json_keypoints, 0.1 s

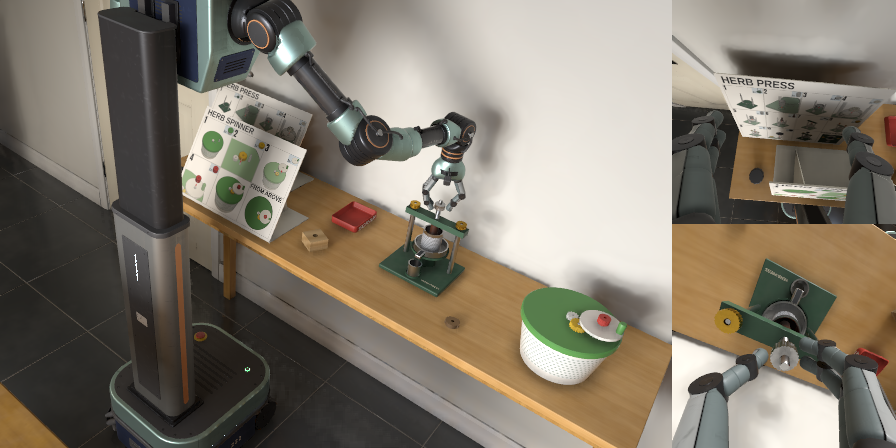R 449 -553 998, 0 0 -100, -47 88 0, 34, tips 0 -26 145, 12 25 146, -12 25 146. L 441 259 1162, 50 2 -87, 5 -100 0, 126, tips 0 75 145, 12 -74 147, -12 -74 147. Base. Camera -927 -1119 1862, 70 46 -55, 60 -79 10
{"right": {"points": [448.9, -553.1, 1117.5, 461.9, -576.5, 997.5, 436.5, -529.0, 997.6], "thumb": [0.0, -26.2, 145.4], "index": [11.5, 24.5, 146.2], "middle": [-11.5, 25.0, 146.4]}, "left": {"points": [381.6, 256.4, 1266.1, 444.6, 186.3, 1161.9, 437.8, 332.3, 1162.1], "thumb": [0.0, 75.1, 145.4], "index": [11.5, -74.1, 146.5], "middle": [-11.5, -74.1, 146.5]}, "base": [0.0, 0.0, 0.000]}

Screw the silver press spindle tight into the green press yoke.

{"right": {"points": [449.2, -552.2, 1118.1, 462.7, -575.4, 998.1, 436.2, -528.3, 998.1], "thumb": [0.0, -26.3, 145.4], "index": [11.5, 24.0, 146.1], "middle": [-11.5, 24.6, 146.3]}, "base": [0.1, -0.2, 0.000]}
